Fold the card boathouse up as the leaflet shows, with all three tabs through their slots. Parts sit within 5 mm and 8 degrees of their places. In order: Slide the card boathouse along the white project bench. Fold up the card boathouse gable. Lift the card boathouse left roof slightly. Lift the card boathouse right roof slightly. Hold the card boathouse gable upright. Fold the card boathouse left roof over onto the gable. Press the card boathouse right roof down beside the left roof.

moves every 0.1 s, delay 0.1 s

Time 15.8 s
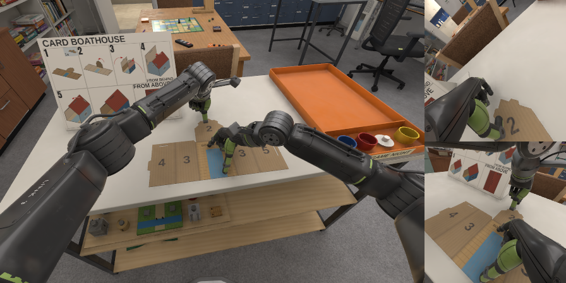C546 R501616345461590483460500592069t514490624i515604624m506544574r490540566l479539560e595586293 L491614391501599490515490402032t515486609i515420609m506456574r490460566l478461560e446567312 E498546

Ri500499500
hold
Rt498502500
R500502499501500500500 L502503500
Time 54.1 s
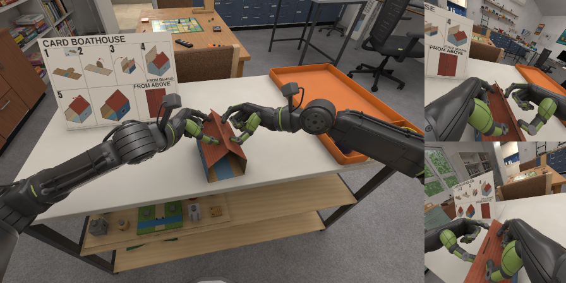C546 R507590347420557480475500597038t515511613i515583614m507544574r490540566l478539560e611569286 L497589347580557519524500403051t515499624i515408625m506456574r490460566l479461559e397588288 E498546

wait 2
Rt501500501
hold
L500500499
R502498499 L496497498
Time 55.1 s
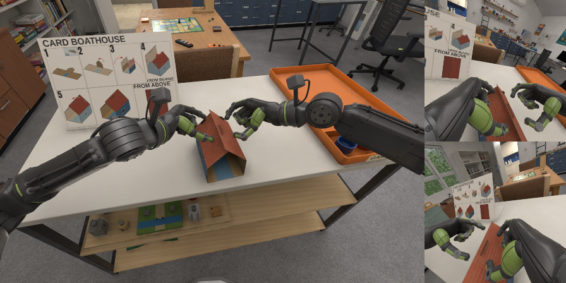C546 R512584348421557479475500597039t515510614i515584616m507544574r490540566l478539560e614566284 L490581346580557520524500403053t515499624i515406625m506456574r490460566l479461559e391582286 E498546

R524462505t500481509i500517509 L475462492i500492500
R519467504t500484506 L480468494t500506499i500494499
R514476503t502490501i501505500 L486476496
R507487501t500497500 L492487498
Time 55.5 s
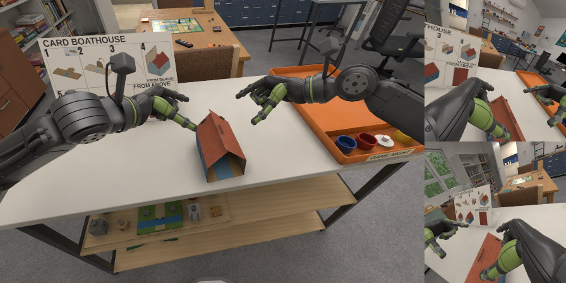C546 R521570350421558480475500597067t516491624i515602625m507544574r490540566l478539560e616561282 L482568344580557520524500403068t515509624i515397625m506456574r490460566l479461559e384573284 E498546

hold
R500499499
Rt499500500
hold
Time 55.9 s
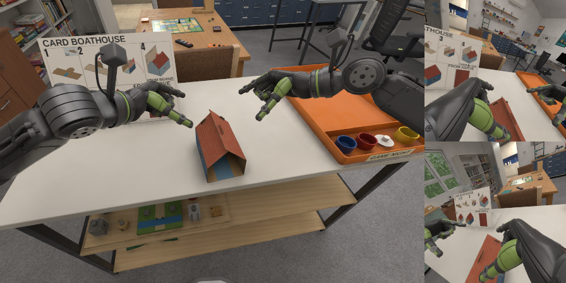C546 R522569350421558480475500597068t515490624i515602625m507544574r490540566l478539560e616561282 L481567343580557519524500403069t515510623i515396624m506456574r490460566l479461559e384573284 E498546

hold
hold
hold
hold
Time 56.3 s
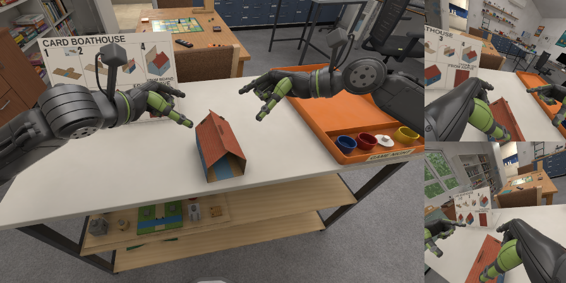C546 R522569350421558480475500597068t515490624i515602625m507544574r490540566l478539560e616561282 L481567343580557519524500403069t515510623i515396624m506456574r490460566l479461559e384573284 E498546

hold
hold
hold
hold
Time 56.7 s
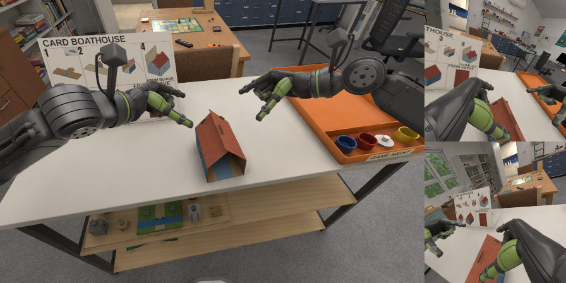C546 R522569350421558480475500597068t515490624i515602625m507544574r490540566l478539560e616561282 L481567343580557519524500403069t515510623i515396624m506456574r490460566l479461559e384573284 E498546

done
